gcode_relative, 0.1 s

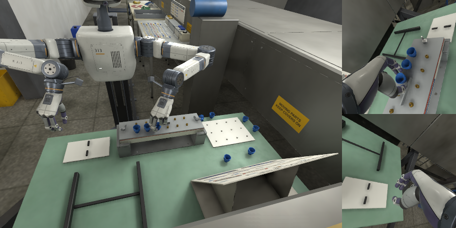R 485 -208 166, -1 1 -100, 92 -38 -1, 26, tips 15 27 125, 24 67 125, 6 68 125, -10 40 66, -21 39 60. L 537 197 142, 0 0 -100, -76 64 0, 38, tips 14 -20 124, 24 -73 125, 7 -73 125, -10 -41 58, -22 -40 53. Base. Camera 1085 97 690, -73 21 -65, 24 97 5

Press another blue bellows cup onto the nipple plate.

T1 G91 G1 X0.0 Y0.0 Z0.0 A0.0 B0.0 C0.0 S26.4
T2 G91 G1 X-0.1 Y0.0 Z4.1 A0.0 B0.0 C0.0 S43.6
T2 M100 (thumb) 1.1 1.2 0.8
T2 M100 (index) -0.1 -1.2 0.0
T2 M100 (middle) -0.2 -1.7 1.0
T2 M100 (little) -0.3 -0.3 1.9
